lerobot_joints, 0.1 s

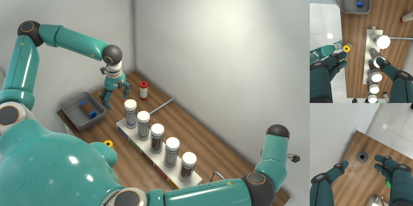R joints 90 68 -96 61 -86 71 -5, 573 -503 175, 8 -23 -97, -95 -31 0, 62, tips 0 -40 146, 12 39 147, -12 39 147. L joints 113 65 -86 116 -71 83 60, 393 145 312, 1 1 -100, 98 -21 1, 69, tips 0 44 146, 12 -42 146, -12 -42 146. Torso joints 479. Base. Camera -143 -412 1128, 56 38 -73, 60 -80 4
{"right_j1.pos": 89.9, "right_j2.pos": 68.4, "right_j3.pos": -95.7, "right_j4.pos": 61.1, "right_j5.pos": -86.4, "right_j6.pos": 70.9, "right_j7.pos": -5.5, "right_grip.pos": 49, "right_thumb_x.pos": 0.0, "right_thumb_y.pos": -40.1, "right_thumb_z.pos": 145.6, "right_index_x.pos": 11.5, "right_index_y.pos": 39.1, "right_index_z.pos": 146.8, "right_middle_x.pos": -11.5, "right_middle_y.pos": 39.0, "right_middle_z.pos": 146.7, "left_j1.pos": 112.7, "left_j2.pos": 65.3, "left_j3.pos": -86.2, "left_j4.pos": 115.9, "left_j5.pos": -70.7, "left_j6.pos": 82.6, "left_j7.pos": 59.7, "left_grip.pos": 55, "left_thumb_x.pos": 0.0, "left_thumb_y.pos": 44.1, "left_thumb_z.pos": 145.6, "left_index_x.pos": 11.5, "left_index_y.pos": -42.4, "left_index_z.pos": 146.2, "left_middle_x.pos": -11.5, "left_middle_y.pos": -42.4, "left_middle_z.pos": 146.1, "t1.pos": 478.7, "forward.pos": 0.0, "left.pos": 0.0, "turn_left.pos": 0.0}

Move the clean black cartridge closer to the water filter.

{"right_j1.pos": 89.8, "right_j2.pos": 68.1, "right_j3.pos": -95.8, "right_j4.pos": 60.7, "right_j5.pos": -86.6, "right_j6.pos": 70.8, "right_j7.pos": -5.5, "right_grip.pos": 50, "right_thumb_x.pos": 0.0, "right_thumb_y.pos": -40.0, "right_thumb_z.pos": 145.8, "right_index_x.pos": 11.5, "right_index_y.pos": 38.6, "right_index_z.pos": 146.9, "right_middle_x.pos": -11.5, "right_middle_y.pos": 38.7, "right_middle_z.pos": 146.8, "left_j1.pos": 112.7, "left_j2.pos": 65.2, "left_j3.pos": -86.1, "left_j4.pos": 115.7, "left_j5.pos": -70.6, "left_j6.pos": 82.6, "left_j7.pos": 59.5, "left_grip.pos": 55, "left_thumb_x.pos": 0.0, "left_thumb_y.pos": 44.1, "left_thumb_z.pos": 145.7, "left_index_x.pos": 11.5, "left_index_y.pos": -42.8, "left_index_z.pos": 146.2, "left_middle_x.pos": -11.5, "left_middle_y.pos": -42.7, "left_middle_z.pos": 146.2, "t1.pos": 478.7, "forward.pos": -0.1, "left.pos": 0.1, "turn_left.pos": 0.0}
